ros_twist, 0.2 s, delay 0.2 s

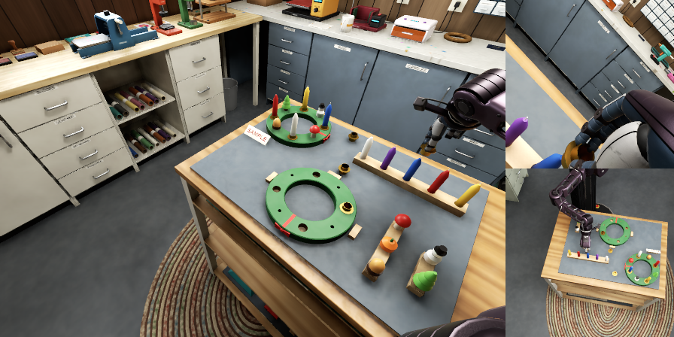R 390 -574 1032, 0 -1 -100, 56 -83 1, 14, tips 13 25 104, 20 50 105, 5 53 106, -8 35 48, -18 34 43. Base. Head -20 46. Camera 114 -21 1400, 66 -24 -71, -33 -94 0

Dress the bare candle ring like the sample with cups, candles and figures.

twist: {linear: {x: 0.090, y: 0.190, z: 0.024}, angular: {x: 0.01, y: 0.00, z: 0.29}}
gripper: {position: 0.000}
thumb: {thumb_x: 0.000, thumb_y: 0.000, thumb_z: 0.000}
index: {index_x: 0.000, index_y: 0.000, index_z: 0.000}
middle: {middle_x: 0.000, middle_y: 0.000, middle_z: 0.000}
ring: {ring_x: 0.000, ring_y: 0.000, ring_z: 0.000}
little: {little_x: 0.000, little_y: 0.000, little_z: 0.000}
cmd_vel: {linear: {x: 0.000, y: 0.000}, angular: {z: 0.00}}
head: {pan: 0.00, tilt: 0.00}
